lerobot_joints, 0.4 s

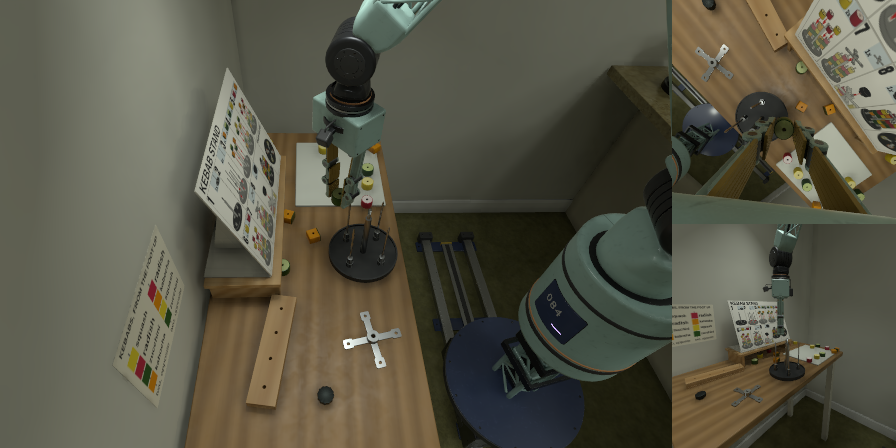R joints 29 29 116 -1 34 -58, 610 -328 214, 1 -2 -100, 50 -86 2, 36. Torso joints 158. Base. Camera 821 286 874, -20 -61 -77, -96 26 5
{"j1.pos": 29.1, "j2.pos": 29.0, "j3.pos": 116.1, "j4.pos": -1.2, "j5.pos": 33.8, "j6.pos": -58.3, "grip.pos": 20, "t1.pos": 157.7, "forward.pos": 0.0, "left.pos": 0.0, "turn_left.pos": 0.0}

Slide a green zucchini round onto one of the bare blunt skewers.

{"j1.pos": 24.4, "j2.pos": 27.0, "j3.pos": 121.0, "j4.pos": -0.2, "j5.pos": 32.1, "j6.pos": -58.4, "grip.pos": 15, "t1.pos": 157.6, "forward.pos": 0.1, "left.pos": 0.1, "turn_left.pos": 0.0}
